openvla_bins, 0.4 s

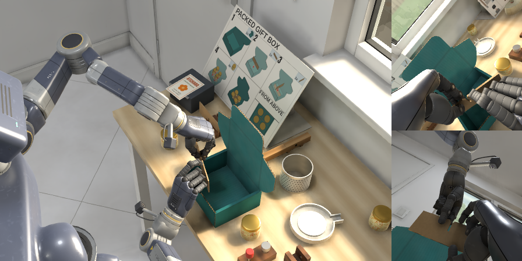R 20 105 1432, 70 -54 46, -5 -68 -73, 29, tips 15 17 109, 16 77 110, 6 45 65, -10 42 58, -22 41 53. L 13 65 1441, 3 66 75, -98 15 -9, 0, tips 15 -38 124, 24 -53 126, 6 -52 125, -10 -40 63, -21 -39 56. Base. Camera 2104, -1 -68 -74

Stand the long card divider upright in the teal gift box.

128 128 128 128 128 128 86 127 125 132 128 131 132 128 128 128 128 128 128 128 128 128 128 128 128 128 128 128 0 128 128 128 128 128 128 128 128 128 128 128 126 127 127 126 128 128 128
